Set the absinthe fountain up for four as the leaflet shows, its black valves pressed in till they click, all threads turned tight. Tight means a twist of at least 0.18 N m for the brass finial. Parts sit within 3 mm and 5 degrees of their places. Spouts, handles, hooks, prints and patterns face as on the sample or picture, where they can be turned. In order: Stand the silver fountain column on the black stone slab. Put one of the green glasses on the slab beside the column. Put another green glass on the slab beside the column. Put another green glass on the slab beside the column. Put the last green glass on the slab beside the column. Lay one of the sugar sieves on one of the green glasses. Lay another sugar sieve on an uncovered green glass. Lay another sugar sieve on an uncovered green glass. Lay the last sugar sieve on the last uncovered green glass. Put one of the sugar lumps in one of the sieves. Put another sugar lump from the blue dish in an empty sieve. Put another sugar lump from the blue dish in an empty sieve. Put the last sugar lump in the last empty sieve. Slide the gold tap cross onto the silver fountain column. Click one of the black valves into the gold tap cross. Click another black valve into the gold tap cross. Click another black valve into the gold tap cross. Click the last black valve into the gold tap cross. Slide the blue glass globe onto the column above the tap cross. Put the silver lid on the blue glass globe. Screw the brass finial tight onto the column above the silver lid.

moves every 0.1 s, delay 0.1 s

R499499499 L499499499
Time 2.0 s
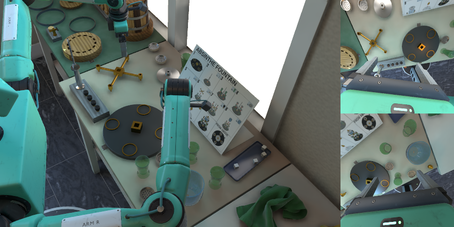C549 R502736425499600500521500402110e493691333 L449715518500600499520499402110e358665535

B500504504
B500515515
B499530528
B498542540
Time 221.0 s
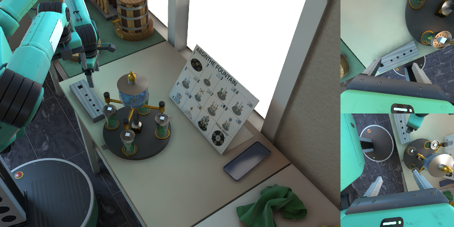C549 R411697459500600500586500551090e415629367 L416754513500600501493501400090e377667592

R490515497e500499503
R496507499
R498501500500500500500
hold
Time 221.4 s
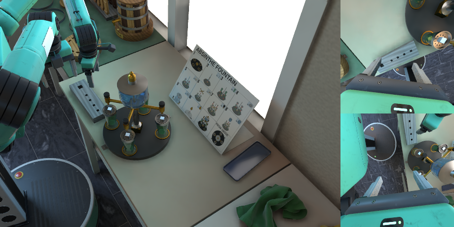C549 R405703457499600500584501555090e415628367 L416754513500600501493501400090e377667592

hold
hold
hold
hold
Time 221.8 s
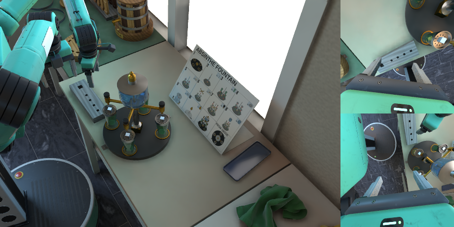C549 R405703457500600500584500555090e415628367 L416754513500600501493501400090e377667592

hold
hold
hold
hold
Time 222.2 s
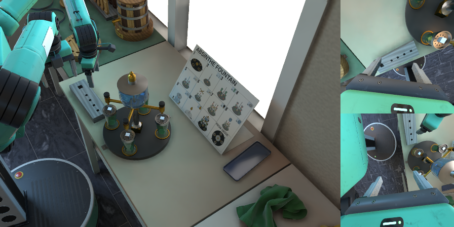C549 R405703457500600500584500555090e415628367 L416754513500600501493501400090e377667592

hold
hold
hold
hold
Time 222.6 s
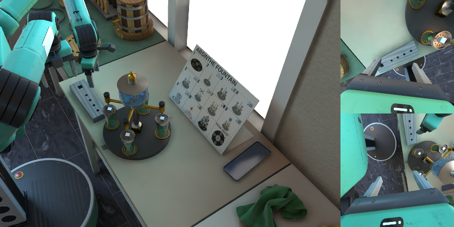C549 R405703457500600500584500555090e415628367 L416754513500600501493501400090e377667592

done
